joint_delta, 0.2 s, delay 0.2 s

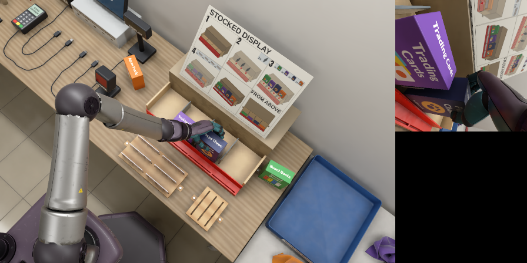R joints -32 68 -31 98 70 -26 -60, 615 -77 178, 5 -70 -71, 100 -1 8, 49, tips 14 13 124, 21 76 126, 4 78 125, -13 79 121, -28 73 109. Torso joints 924. Base. Camera 229 -214 1322, 31 17 -94, 61 -79 7

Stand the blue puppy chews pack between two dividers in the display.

R499501500500500500500502t500498500i500502500m500502500r500502500l500502500 B500500500
